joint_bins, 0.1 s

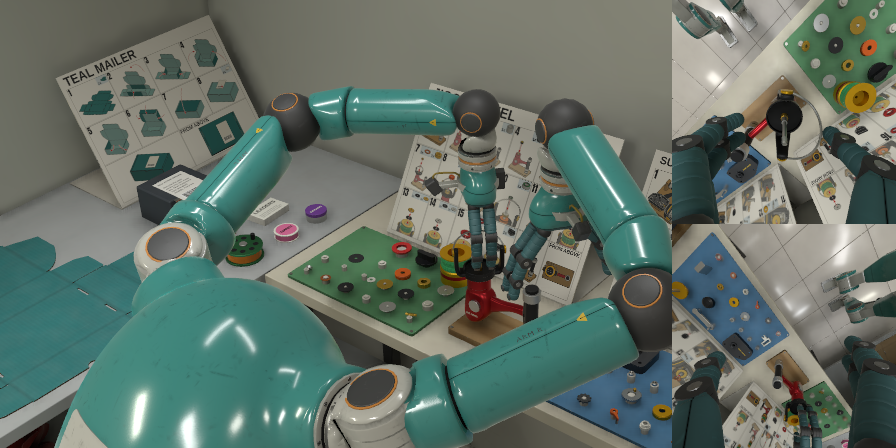R joints 133 67 -69 99 113 -106 -89, 482 -156 254, 1 0 -100, -90 43 0, 126, tips 0 -75 146, 12 74 147, -12 74 147. L joints 130 51 -81 82 -74 94 112, 563 82 166, 0 -1 -100, 61 79 0, 86, tips 0 52 146, 12 -51 146, -12 -51 147. Torso joints 356. Base. Camera -536 -1011 1153, 51 69 -52, 77 -63 -8

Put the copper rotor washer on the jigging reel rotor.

128 128 128 128 128 128 128 255 128 128 128 128 128 128 128 128 128 130 128 129 126 129 130 127 176 128 128 128 128 128 128 128 128 128 128 128 128 128
